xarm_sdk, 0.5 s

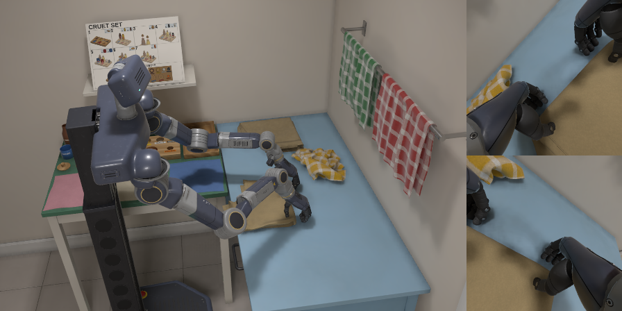R 618 -24 799, -15 7 -99, 98 -14 -16, 43, tips 15 17 124, 21 75 125, 4 75 125, -12 76 122, -28 78 109. L 630 159 799, -16 0 -99, -93 34 15, 43, tips 15 -17 124, 21 -75 126, 4 -75 126, -12 -76 121, -27 -80 110. Base. Camera 146 -1428 2117, 13 81 -57, 98 -19 -4
right.set_servo_cartesian([618.1, -23.5, 798.9, -171.0, -2.9, 81.6])
right.set_gripper_position(380)
right.move_thumb(15.4, 17.3, 124.4)
right.move_index(20.8, 74.9, 125.3)
right.move_middle(4.3, 75.5, 124.9)
right.move_ring(-12.5, 75.9, 121.9)
right.move_little(-27.6, 78.3, 109.3)
left.set_servo_cartesian([629.8, 158.8, 799.5, 171.1, -3.2, -109.4])
left.set_gripper_position(378)
left.move_thumb(15.2, -17.2, 124.3)
left.move_index(21.1, -74.5, 125.6)
left.move_middle(4.0, -75.3, 125.5)
left.move_ring(-12.5, -75.6, 121.5)
left.move_little(-27.4, -79.6, 109.6)
base.move(0.0, 0.0, 0.0)

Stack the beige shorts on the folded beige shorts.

right.set_servo_cartesian([610.6, -22.7, 798.3, -168.8, -3.0, 81.5])
right.set_gripper_position(243)
right.move_thumb(15.4, 25.0, 124.4)
right.move_index(20.8, 65.3, 125.3)
right.move_middle(4.3, 67.7, 124.9)
right.move_ring(-12.5, 64.4, 121.9)
right.move_little(-27.7, 69.2, 109.3)
left.set_servo_cartesian([621.9, 161.2, 797.9, 168.6, -2.9, -109.2])
left.set_gripper_position(223)
left.move_thumb(15.3, -25.1, 124.2)
left.move_index(21.1, -62.8, 125.7)
left.move_middle(4.0, -65.6, 125.4)
left.move_ring(-12.5, -65.9, 121.4)
left.move_little(-27.4, -73.9, 109.6)
